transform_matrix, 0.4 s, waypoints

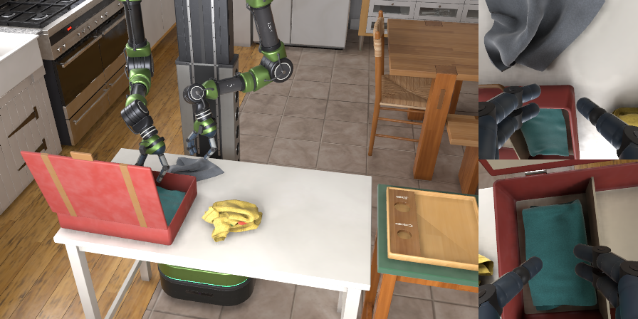R 467 -63 166, 37 0 -93, -5 -100 -2, 34, tips 0 -26 146, 12 25 146, -12 26 147. L 265 58 152, 13 -21 -97, 26 95 -17, 40, tips 0 29 145, 12 -28 147, -12 -28 147. Base. Camera 1844 554 1232, -81 -18 -56, -20 98 -1
right matrix: 0.927 -0.048 0.373 0.467 -0.051 -0.999 -0.003 -0.063 0.373 -0.017 -0.928 0.166; gripper: 0.034; thumb: 0.000 -0.026 0.146; index: 0.012 0.025 0.146; middle: -0.012 0.026 0.147
left matrix: -0.956 0.261 0.133 0.265 0.231 0.950 -0.209 0.058 -0.181 -0.170 -0.969 0.152; gripper: 0.040; thumb: 0.000 0.029 0.145; index: 0.012 -0.028 0.147; middle: -0.012 -0.028 0.147
base: 0.000 0.000 0.000

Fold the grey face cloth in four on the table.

right matrix: 0.926 -0.048 0.375 0.465 -0.051 -0.999 -0.003 -0.062 0.375 -0.016 -0.927 0.167; gripper: 0.035
left matrix: -0.956 0.262 0.135 0.263 0.231 0.950 -0.210 0.058 -0.183 -0.169 -0.968 0.152
base: -0.058 0.037 -0.010
